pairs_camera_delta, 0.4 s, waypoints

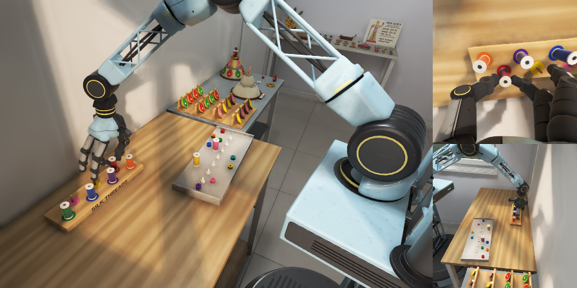R -368 51 985, -9 83 55, -57 41 -72, 19, tips 0 -22 175, 30 94 176, 0 21 177, -30 95 176. Camera 713, 6 -81 -58

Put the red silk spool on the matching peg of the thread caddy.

position x=-1 y=+4 z=+3 grip=-2 thumb thumb_x=+0 thumb_y=-1 thumb_z=+0 index index_x=+0 index_y=+0 index_z=+0 middle middle_x=+0 middle_y=+1 middle_z=+0 ring ring_x=+0 ring_y=+0 ring_z=+0
